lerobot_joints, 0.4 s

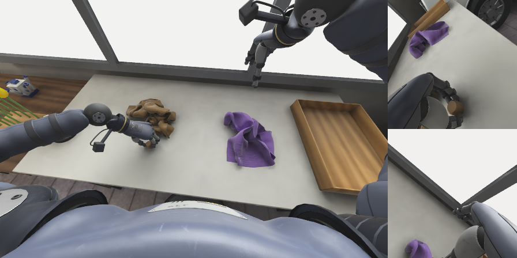R joints 95 46 -69 119 70 -98 67, 502 -159 281, 0 0 -100, 100 0 0, 96, tips 15 -12 123, 21 106 124, 4 106 125, -13 107 122, -28 104 102. L joints 47 76 -68 126 96 -50 -45, 350 213 18, 0 -1 -100, -10 99 -1, 24, tips 15 -24 125, 24 -62 126, 6 -64 125, -10 -40 66, -21 -39 59. Torso joints 617. Base. Head 3 58. Camera 119 4 534, 53 3 -85, 6 -100 0
{"right_j1.pos": 94.9, "right_j2.pos": 46.2, "right_j3.pos": -68.5, "right_j4.pos": 119.0, "right_j5.pos": 69.7, "right_j6.pos": -97.9, "right_j7.pos": 67.2, "right_grip.pos": 100, "right_thumb_x.pos": 14.9, "right_thumb_y.pos": -12.0, "right_thumb_z.pos": 123.1, "right_index_x.pos": 21.1, "right_index_y.pos": 105.6, "right_index_z.pos": 124.2, "right_middle_x.pos": 3.9, "right_middle_y.pos": 106.3, "right_middle_z.pos": 125.3, "right_ring_x.pos": -12.6, "right_ring_y.pos": 106.7, "right_ring_z.pos": 121.6, "right_little_x.pos": -28.1, "right_little_y.pos": 104.3, "right_little_z.pos": 102.2, "left_j1.pos": 46.9, "left_j2.pos": 76.0, "left_j3.pos": -68.5, "left_j4.pos": 126.4, "left_j5.pos": 96.0, "left_j6.pos": -50.3, "left_j7.pos": -45.3, "left_grip.pos": 25, "left_thumb_x.pos": 14.8, "left_thumb_y.pos": -24.2, "left_thumb_z.pos": 124.6, "left_index_x.pos": 23.6, "left_index_y.pos": -61.8, "left_index_z.pos": 125.7, "left_middle_x.pos": 6.1, "left_middle_y.pos": -63.9, "left_middle_z.pos": 125.0, "left_ring_x.pos": -10.4, "left_ring_y.pos": -39.9, "left_ring_z.pos": 66.1, "left_little_x.pos": -21.2, "left_little_y.pos": -38.7, "left_little_z.pos": 59.3, "t1.pos": 617.4, "forward.pos": 0.0, "left.pos": 0.0, "turn_left.pos": 0.0, "pan.pos": 3.4, "tilt.pos": 58.0}

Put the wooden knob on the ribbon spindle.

{"right_j1.pos": 94.9, "right_j2.pos": 46.2, "right_j3.pos": -68.5, "right_j4.pos": 118.9, "right_j5.pos": 69.7, "right_j6.pos": -97.9, "right_j7.pos": 67.2, "right_grip.pos": 100, "right_thumb_x.pos": 14.9, "right_thumb_y.pos": -12.0, "right_thumb_z.pos": 123.1, "right_index_x.pos": 21.1, "right_index_y.pos": 105.6, "right_index_z.pos": 124.3, "right_middle_x.pos": 3.9, "right_middle_y.pos": 106.3, "right_middle_z.pos": 125.3, "right_ring_x.pos": -12.6, "right_ring_y.pos": 106.7, "right_ring_z.pos": 121.6, "right_little_x.pos": -28.1, "right_little_y.pos": 104.3, "right_little_z.pos": 102.2, "left_j1.pos": 46.9, "left_j2.pos": 76.0, "left_j3.pos": -68.5, "left_j4.pos": 126.4, "left_j5.pos": 96.0, "left_j6.pos": -50.3, "left_j7.pos": -45.3, "left_grip.pos": 7, "left_thumb_x.pos": 15.8, "left_thumb_y.pos": -38.2, "left_thumb_z.pos": 121.6, "left_index_x.pos": 22.7, "left_index_y.pos": -56.9, "left_index_z.pos": 123.3, "left_middle_x.pos": 6.3, "left_middle_y.pos": -56.5, "left_middle_z.pos": 122.4, "left_ring_x.pos": -10.3, "left_ring_y.pos": -40.4, "left_ring_z.pos": 61.6, "left_little_x.pos": -20.3, "left_little_y.pos": -39.3, "left_little_z.pos": 55.1, "t1.pos": 617.4, "forward.pos": 0.0, "left.pos": 0.0, "turn_left.pos": 0.0, "pan.pos": 3.4, "tilt.pos": 58.0}
